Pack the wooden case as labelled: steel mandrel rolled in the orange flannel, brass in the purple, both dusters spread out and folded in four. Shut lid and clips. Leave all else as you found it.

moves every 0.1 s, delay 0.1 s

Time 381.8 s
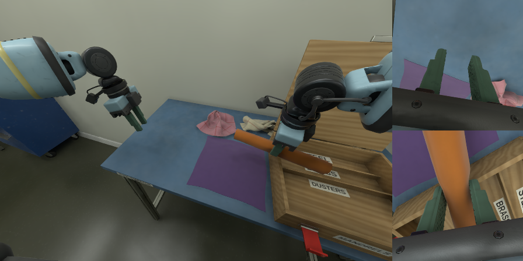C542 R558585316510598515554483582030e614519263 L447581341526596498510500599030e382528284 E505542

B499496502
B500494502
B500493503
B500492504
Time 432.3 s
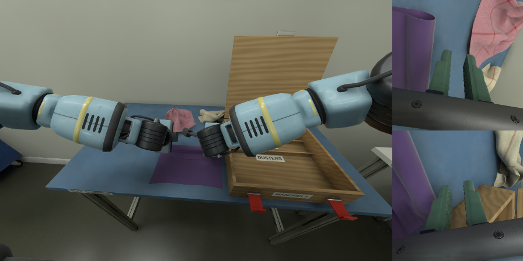C542 R511606349507571570507429570017e567524289 L470604353507571570507430571017e401530296 E505542

R501516511 L501517511
R500516507 L501516507
R500513504e500515504 L500513503
R500508499e505511502 L500507500
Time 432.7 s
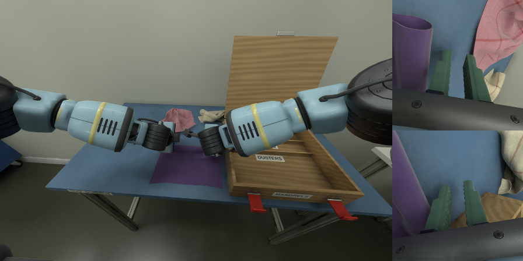C542 R511612352507571570507429570017e566528290 L471610356507571570507429571017e403534298 E505542

R500503496e505507501 L500503496
R499500493e505503500 L500499493
R499498491 L499498491
R499497487 L498497487
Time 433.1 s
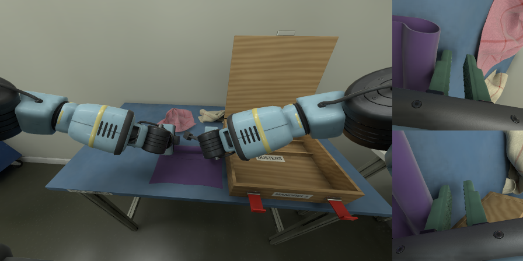C542 R511613350507571571507429570017e568532291 L471611354507571570507429570017e403535298 E505542

R499495485 L498495485
R499494484 L498494484
R498494484 L499494484
R498494485 L499494485e496492497
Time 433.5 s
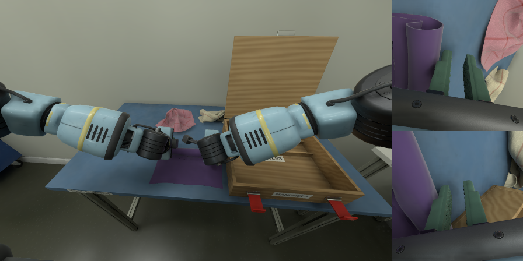C542 R511610343506570571507429570017e569529290 L470609347507571570507429570017e400533296 E505542

R498495485 L499494485
R499495484 L499494484
R499495484 L499494484
R499496485 L498495486
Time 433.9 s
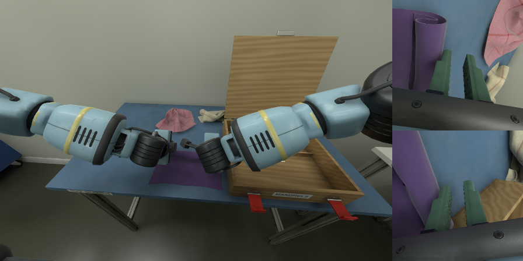C542 R510608336506570571507429570017e570527289 L469606340507571570507429570017e398531295 E505542

R499497487e498495499 L499497487
R498499488e497494499 L499499488
R498500489 L499500488
R499501489 L498501489
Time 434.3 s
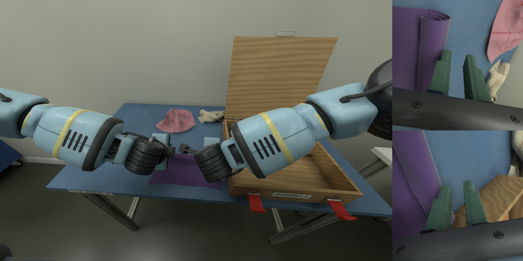C542 R509607331507571571507429570017e569525289 L469605335507571570507429570017e397531295 E505542

R499499491 L499499491
R499497494 L500497494
R500495497 L500494498
R500494499 L500494500
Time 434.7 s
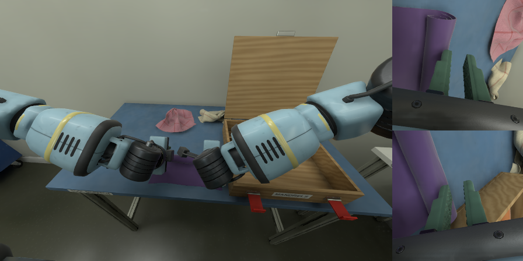C542 R509606328506570571506429570017e569524289 L468604332507571570507429570017e397530294 E505542

R500495500 L500495500
hold
hold
hold
